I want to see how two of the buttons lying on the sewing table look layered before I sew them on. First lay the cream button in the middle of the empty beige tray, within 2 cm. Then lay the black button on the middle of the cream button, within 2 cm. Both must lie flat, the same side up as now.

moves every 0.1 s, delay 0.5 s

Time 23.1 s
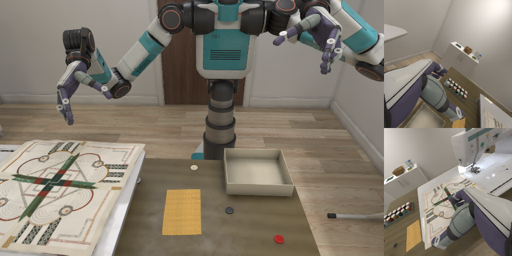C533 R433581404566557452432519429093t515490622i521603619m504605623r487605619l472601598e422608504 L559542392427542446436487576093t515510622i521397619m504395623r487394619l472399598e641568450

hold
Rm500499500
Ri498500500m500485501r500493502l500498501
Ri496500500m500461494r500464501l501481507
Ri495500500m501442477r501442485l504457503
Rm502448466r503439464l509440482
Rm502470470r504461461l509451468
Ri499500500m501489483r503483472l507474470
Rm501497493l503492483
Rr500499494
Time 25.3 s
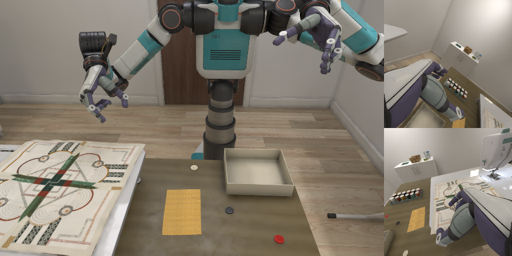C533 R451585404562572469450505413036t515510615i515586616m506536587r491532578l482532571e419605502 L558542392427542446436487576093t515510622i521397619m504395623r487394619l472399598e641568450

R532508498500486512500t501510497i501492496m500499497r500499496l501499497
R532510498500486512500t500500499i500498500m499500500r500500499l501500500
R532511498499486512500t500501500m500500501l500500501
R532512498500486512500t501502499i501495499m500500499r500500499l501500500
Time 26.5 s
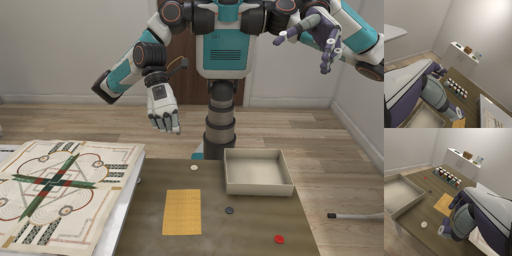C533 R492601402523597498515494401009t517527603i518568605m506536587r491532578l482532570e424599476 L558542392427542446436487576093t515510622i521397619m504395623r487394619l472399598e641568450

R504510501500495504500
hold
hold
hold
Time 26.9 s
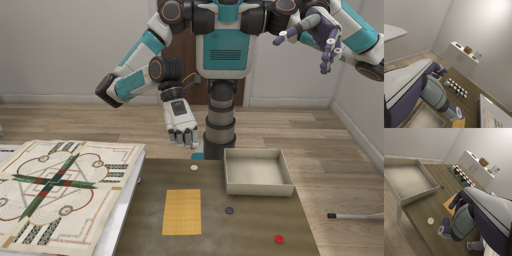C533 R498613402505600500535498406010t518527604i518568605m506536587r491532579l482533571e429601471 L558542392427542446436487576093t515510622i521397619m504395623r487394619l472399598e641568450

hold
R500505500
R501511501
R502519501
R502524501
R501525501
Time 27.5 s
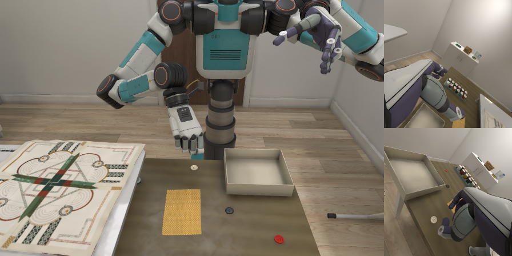C533 R500617402500600500541500409010t518527604i518568605m506536587r491532579l482533571e430601470 L558542392427542446436487576093t515510622i521397619m504395623r487394619l472399598e641568450

R501523501
R501518501
R500513501
R500509500
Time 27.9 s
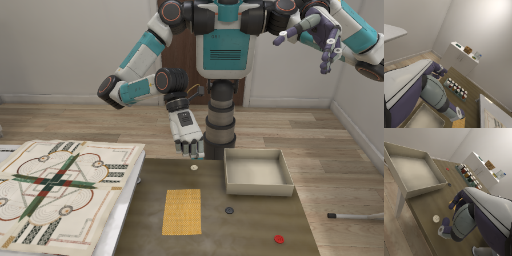C533 R500621402500600500541500409010t518527604i518568605m506536587r491532579l482533571e430603472 L558542392427542446436487576093t515510622i521397619m504395623r487394619l472399598e641568450

R500506500
R500504501
Ri499502502
hold
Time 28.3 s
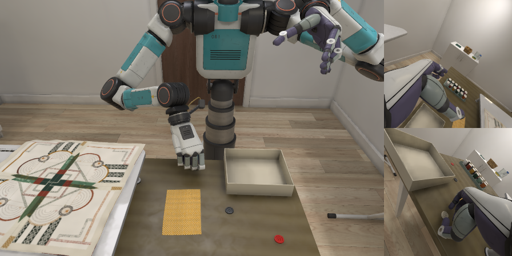C533 R501632402500600500541500409010t518527604i518568605m506536587r491532579l482533571e431606476 L558542392427542446436487576093t515510622i521397619m504395623r487394619l472399598e641568450

hold
R500503501t500503500i500499501
R500502501t500505500i500497501
hold
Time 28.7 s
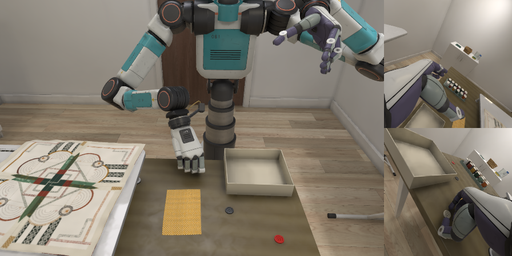C533 R501634402500600499541499409009t517527604i518567604m506536587r491532579l482533571e431607478 L558542392427542446436487576093t515510622i521397619m504395623r487394619l472399598e641568450

Ri500496500
Rt500502500i500496500
Rt500502500i500496500
Rt500499499i500499500m500500499r500500499l501500500
Rt500500499m500499497r500499496l501499497
Rm500498496l501499496
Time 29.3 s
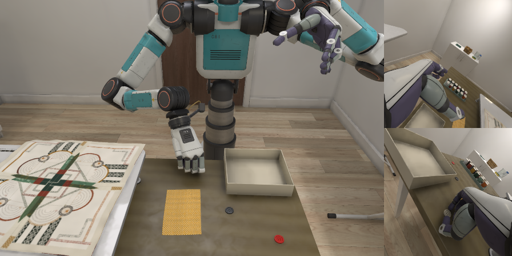C533 R501634402500600499541499409004t517532604i518565604m506536587r491532579l482533571e431607477 L559542392427542446436487576093t515510622i521397619m504395623r487394619l472399598e641568450

Rt500503499i500498500m500498496r500499496l501499496
Rm500498496r500499496l501499496
Rm500499496r500499496l501500497
Rr500499496l501500497
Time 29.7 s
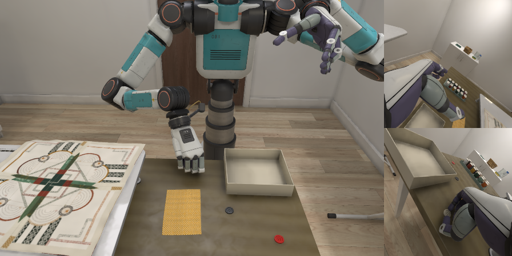C533 R501634402500600499541499409003t517531604i518563604m506536586r491532578l482532570e431607477 L558542392427542446436487576093t515510622i521397619m504395623r487394619l472399598e641568450

Rm500500497r500499496
Rm500500497
hold
R499501501
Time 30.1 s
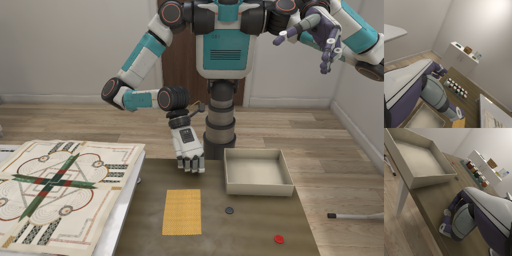C533 R501634402500600499541499409001t517532604i518563604m506533581r492530573l482531565e431607477 L558542392427542446436487576093t515510622i521397619m504395623r487394619l472399598e641568450

R499498501
R500492501
R500484500t500502499i500497499
R501477500500499500500
R507473499500497500500
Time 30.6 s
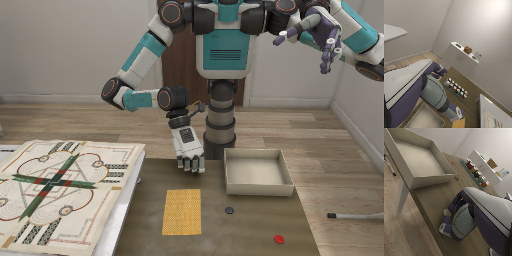C533 R501634402500600499541499409001t517532604i518563604m506533577r492529570l483531562e431607477 L558542392427542446436487576093t515510622i521397619m504395623r487394619l472399598e641568450

R515472497500496500500
R528480495500495500500m500500501l501500501
R539490493501495500500
R545496491500495500500
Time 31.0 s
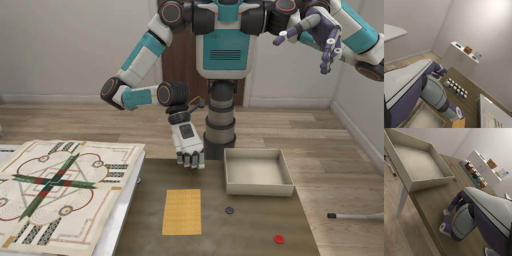C533 R501629402500600500541500409000t517533603i518563604m506533577r492529570l483531562e431606476 L558542392427542446436487576093t515510622i521397619m504395623r487394619l472399598e641568450

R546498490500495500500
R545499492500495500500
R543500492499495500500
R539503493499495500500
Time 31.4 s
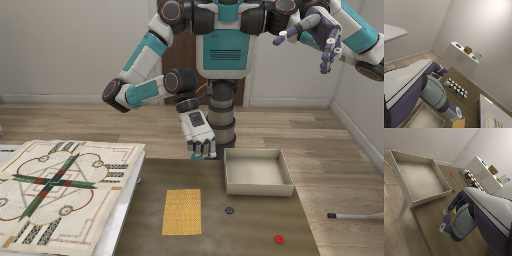C533 R510619401500600500547500412000t517533604i518563604m506533577r492529570l483531562e435604468 L558542392427542446436487576093t515510622i521397619m504395623r487394619l472399598e641568450

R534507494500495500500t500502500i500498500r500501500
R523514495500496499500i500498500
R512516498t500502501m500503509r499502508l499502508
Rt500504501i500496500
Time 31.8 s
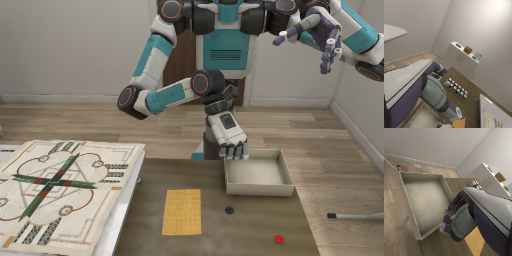C533 R530619397500600500553501415000t517534603i518562604m507533578r492529570l483531562e451605457 L558542392427542446436487576093t515510622i521397619m504395623r487394619l472399598e641568450

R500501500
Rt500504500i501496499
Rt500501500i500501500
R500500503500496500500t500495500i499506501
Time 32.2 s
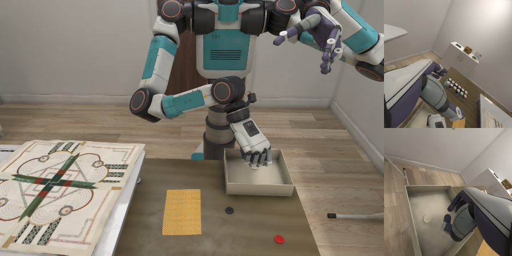C533 R543623394500600501559501419000t517536603i519559604m507533578r492530571l483531563e462606452 L559542392427542446436487576093t515510622i521397619m504395623r487394619l472399598e641568450

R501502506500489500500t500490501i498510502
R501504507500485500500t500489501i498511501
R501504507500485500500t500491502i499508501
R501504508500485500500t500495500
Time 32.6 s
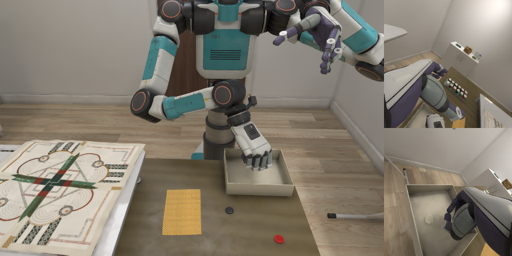C533 R543625394500600500559500419000t517540604i519555603m507536586r491531578l482533570e463607453 L558542392427542446436487576093t515510622i521397619m504395623r487394619l472399598e641568450

R501504508500484500500t500498499
R501504508500484500500
R501504508500485500500
R501504508500488500500
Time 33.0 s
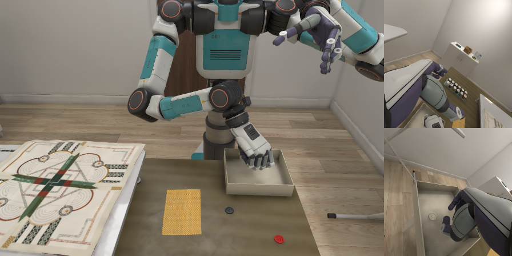C533 R544626396500600500571500430006t517530605i518566605m507536587r491531579l482533570e461606453 L558542392427542446436487576093t515510622i521397619m504395623r487394619l472399598e641568450

R501504507500493500500
R500503505
R500501503
hold
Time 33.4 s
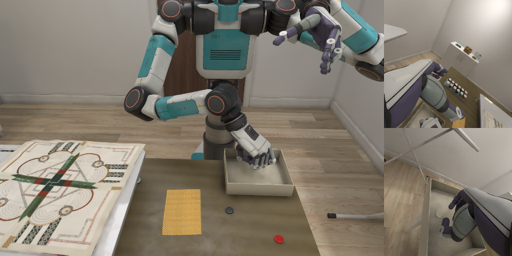C533 R544628400500600500586500449010t517527604i518568605m507536587r491531579l482533570e458605453 L558542392427542446436487576093t515510622i521397619m504395623r487394619l472399598e641568450

hold
hold
R502502500
R504504499500499500500
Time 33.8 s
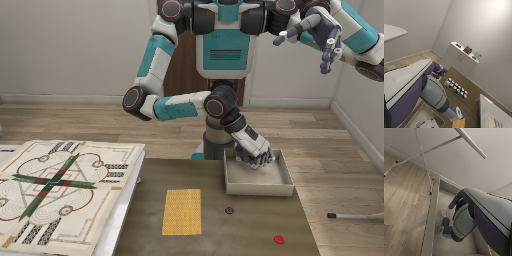C533 R544630402500600500590500457010t517527604i518568605m507536587r491531579l482533570e456605453 L558542392427542446436487576093t515510622i521397619m504395623r487394619l472399598e641568450

R504506500
R502507500
R500506500
R500504500
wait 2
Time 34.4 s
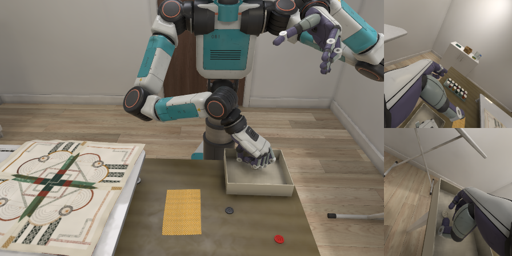C533 R545631402500600500591500458010t517527604i518568605m507536587r491531579l482533570e457605453 L558542392427542446436487576093t515510622i521397619m504395623r487394619l472399598e641568450

Rt500502500i500499500
Rt500505500i500496500
hold
Ri500496500
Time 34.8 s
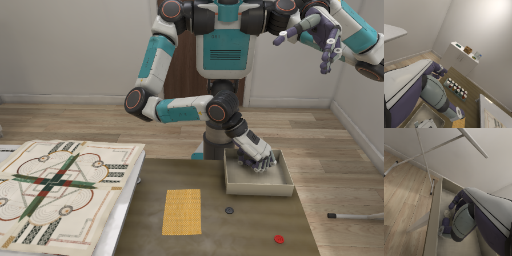C533 R546633402500600500591500458010t517527604i518568605m507536587r491531579l482533570e458606454 L558542392427542446436487576093t515510622i521397619m504395623r487394619l472399598e641568450

Rt500502500i501496500
Ri501496500
R499501500t500498499i500499500r500500499
Rt500500498i500499499m500499497r500499496l501499498
Rm500498496l501499497
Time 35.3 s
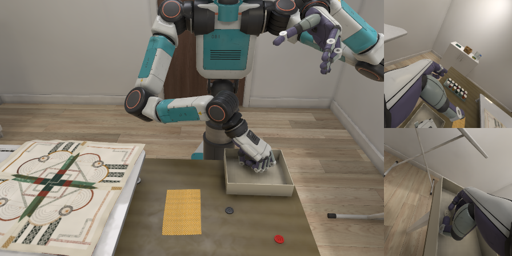C533 R546633402500600500591500458004t517531604i518565605m507536587r491531579l482533570e458606454 L558542392427542446436487576093t515510622i521397619m504395623r487394619l472399598e641568450

Rt500503499i500497499m500498496r501499496l501499496
Rm500498496r500499496l501499496
Rm500499496r500499496
Rm500499496r500499496l501500497
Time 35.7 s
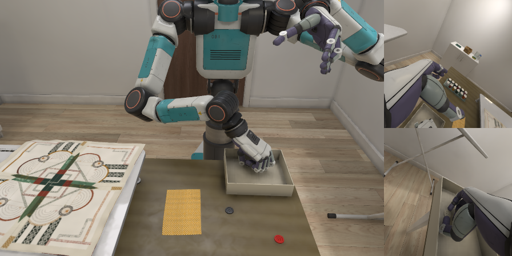C533 R546633402500600500591500458004t517531604i519562604m507536587r491531578l482533570e458606454 L558542392427542446436487576093t515510622i521397619m504395623r487394619l472399598e641568450

R500500501t500502499r500499496
R500497501500501500500
R500493500500503500500
R499490495500507500500m500500498r500500498
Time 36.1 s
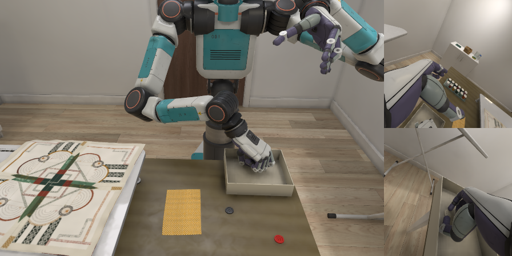C533 R546633402500600500591500458001t518532604i518562604m507534582r492530574l482531565e458606454 L558542392427542446436487576093t515510622i521397619m504395623r487394619l472399598e641568450

R498490490500511500500
R497493486500513500500
R497498484500513500500
R497503487500512500500
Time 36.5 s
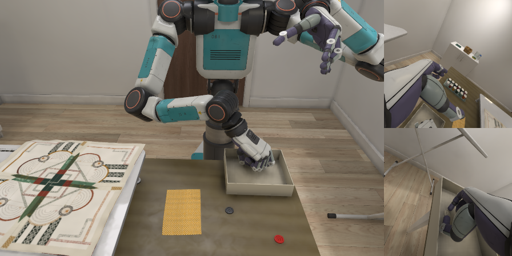C533 R546632402500600500590500457000t518532604i518562604m507533578r492529570l483531562e458606454 L558542392427542446436487576093t515510622i521397619m504395623r487394619l472399598e641568450

R498507491500510500500
R498508495499506500500
R499507499499503500500
hold
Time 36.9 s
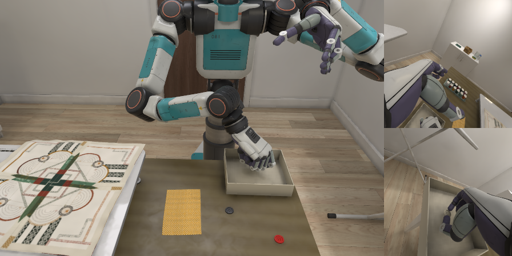C533 R545629397500600500582500442000t518533604i518562604m507533577r492529570l483531562e459605453 L558542392427542446436487576093t515510622i521397619m504395623r487394619l472399598e641568450

hold
hold
R500500500
Rt500500499i500499500r500500499
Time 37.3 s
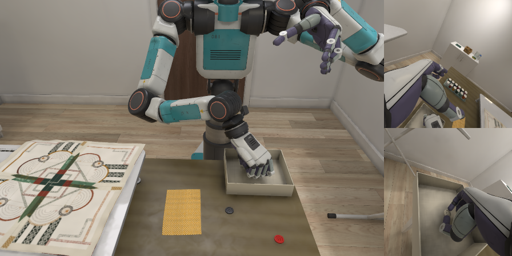C533 R544632394500600500574500433000t518533604i518562604m507533577r492529570l483531562e461607454 L558542392427542446436487576093t515510622i521397619m504395623r487394619l472399598e641568450

Rt500499500i500501500r500500499
Rr499500500
Rt500499500i500502500r499500500
Rt500498500r500500499
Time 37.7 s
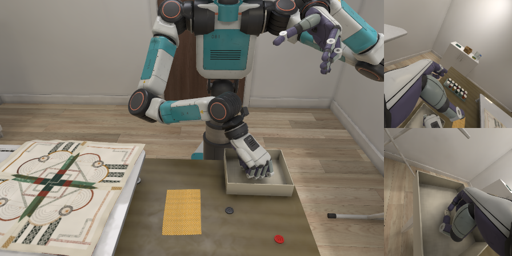C533 R544633394500600500573500432000t518533604i518562604m507533577r492529570l483531562e461607454 L558542392427542446436487576093t515510622i521397619m504395623r487394619l472399598e641568450

Rt500499500r500500499
Rm500501503r500500502l500500502
Ri500501500m500501505r500501503
Rm500502507r500502504l499501504
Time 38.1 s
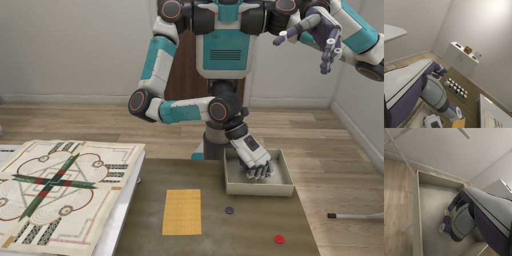C533 R544633394500600500573500432002t518531604i518564604m507533577r491529570l483531562e461607454 L558542392427542446436487576093t515510622i521397619m504395623r487394619l472399598e641568450

Rm499502507r500501503l500502504
R500498500t500498500i500502501r500501503l500501502
R500493500t500496500i499503501r500501503l500501502
R500486500l500500502
R499477499500502500500m500501501r500500502l500500504
R497471496500504500500
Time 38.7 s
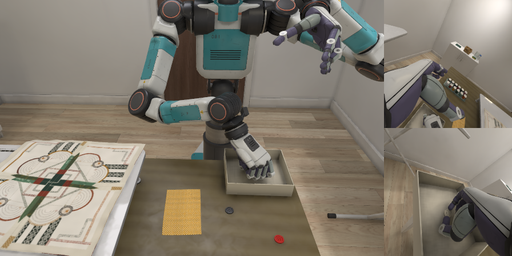C533 R544633394500600500574500432004t518531604i518565605m507535582r492531574l482532565e461607454 L558542392427542446436487576093t515510622i521397619m504395623r487394619l472399598e641568450

R490474486500506500500
R481481474500508500500
R475490467500509500500
R474496465500509500500
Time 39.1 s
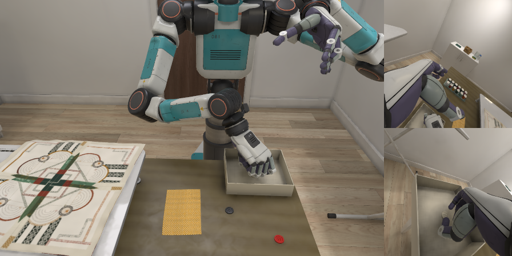C533 R544629394500600500573500432010t518527604i518568605m506536586r492532577l482533568e461606453 L558542392427542446436487576093t515510622i521397619m504395623r487394619l472399598e641568450

R474500465500508500500
R474501465500508500500
R476506469500508500500
R480511473499507500500
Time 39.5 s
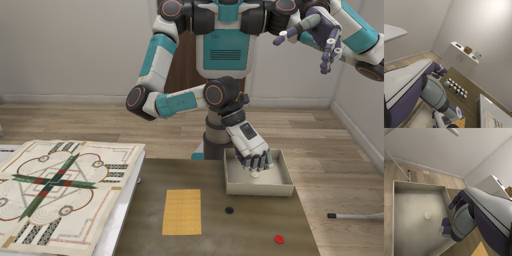C533 R538619385500600500566500425011t518527604i518568606m506537587r492531578l482532570e461602449 L558542392427542446436487576093t515510622i521397619m504395623r487394619l472399598e641568450

R488518484499505501500
R495522494500503500500
R499519500
R500512501
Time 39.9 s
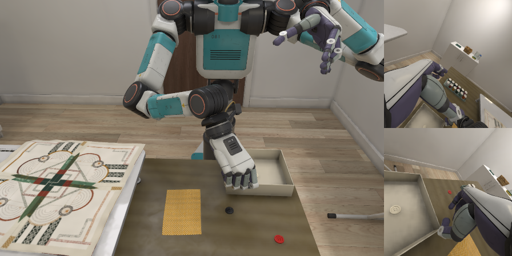C533 R527619370500600501556500417011t518527604i517568606m506537587r492531578l482532570e459598446 L558542392427542446436487576093t515510622i521397619m504395623r487394619l472399598e641568450

R501506501
hold
hold
hold
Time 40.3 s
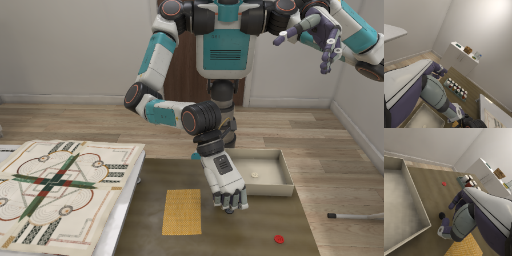C533 R522627363500600501550500413011t518527604i517568606m506537587r492531578l482532570e460598446 L559542392427542446436487576093t515510622i521397619m504395623r487394619l472399598e641568450

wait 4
R500501499
R501504498
R502506498
R501507499
R500506500
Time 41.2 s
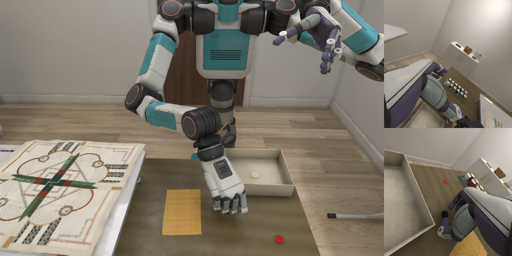C533 R522630364500600500550500413011t518527604i517568606m506537587r492531578l482532570e460599447 L558542392427542446436487576093t515510622i521397619m504395623r487394619l472399598e641568450

R500504500
R500502500
hold
Ri500501500
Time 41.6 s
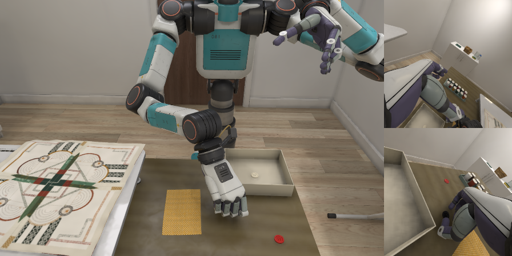C533 R523632363500600500550500413011t518527604i517568606m506537587r492531578l482532570e461600447 L558542392427542446436487576093t515510622i521397619m504395623r487394619l472399598e641568450

hold
Rt500502500i500498500
Rt500505500i501496500
hold
Rt500504500i501495500
Ri500495499
Rt500502500i500495499
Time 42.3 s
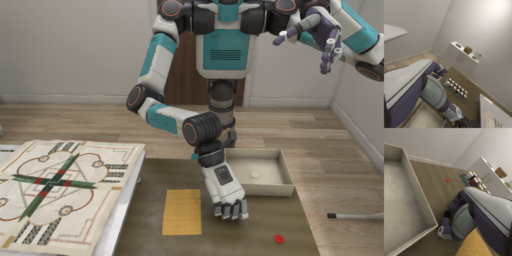C533 R523633363501600500550500413011t518527604i518568605m506537587r492531578l482532570e461600447 L558542392427542446436487576093t515510622i521397619m504395623r487394619l472399598e641568450

Rt500499499i500499499m500499499r500500499
Rt500500498i500499499m500498496r500499496l501499497
Rt500502498i500497499l501499496
Rt500503499m500498496r500499496
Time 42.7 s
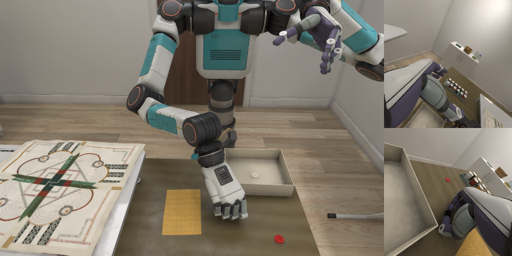C533 R523634363501600500550500413004t518531604i519563605m506537587r492531578l482532570e461600447 L558542392427542446436487576093t515510622i521397619m504395623r487394619l472399598e641568450

Rm501498496r500499496l501500497
Rm501499496r500499496l501500497
Rm500499496r500499496
R500499501r500499496l501500498
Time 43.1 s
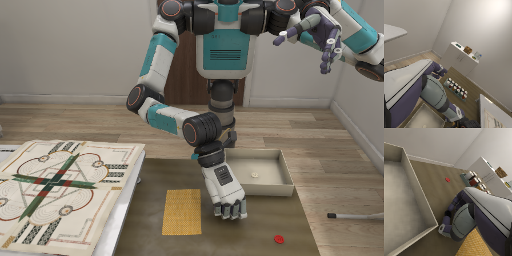C533 R523634363500600500550500413003t518530603i519561604m506535584r492531577l482532568e461600447 L558542392427542446436487576093t515510622i521397619m504395623r487394619l472399598e641568450

R500495501
R500490500
R500482500
R501476501
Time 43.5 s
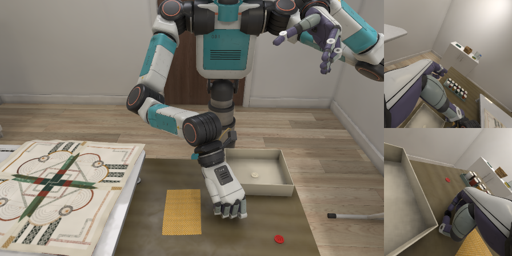C533 R523633363500600500550500413001t518532604i518561604m507534580r492530572l483531564e461600447 L558542392427542446436487576093t515510622i521397619m504395623r487394619l472399598e641568450

R505472508500498500500
R511473516500497500500e495493496
R518481527500497501500
R525491536500497501500
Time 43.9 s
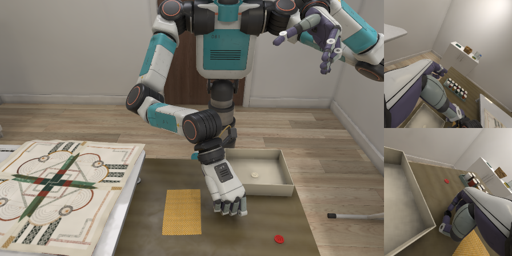C533 R523631363500600500550500413000t518532604i518562605m506533578r492529570l483531562e461600447 L558542392427542446436487576093t515510622i521397619m504395623r487394619l472399598e641568450

R527498539500497500500
R527500538500497500500
R524502535501497500500
R522504531501497500500
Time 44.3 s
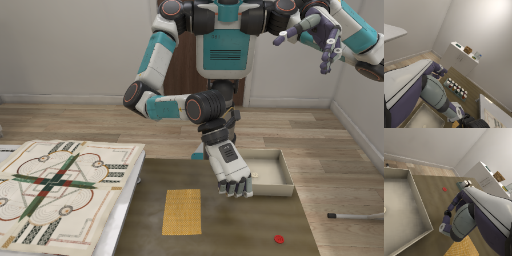C533 R526619368500600500552500415000t518532604i518562605m506533578r492529570l483531562e460597445 L558542392427542446436487576093t515510622i521397619m504395623r487394619l472399598e641568450

R517511524
R511517516500498500500
R505520508
R501519502
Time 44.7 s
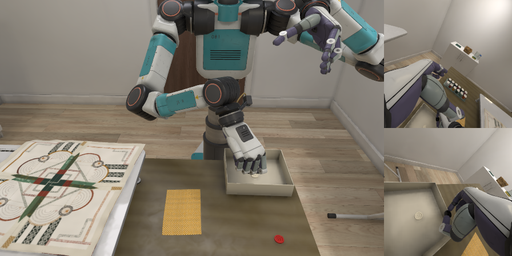C533 R538618385500600499556500417000t518532604i518562605m506533578r492529570l483531562e461601448 L558542392427542446436487576093t515510622i521397619m504395623r487394619l472399598e641568450

R500515500
R500510500
hold
hold
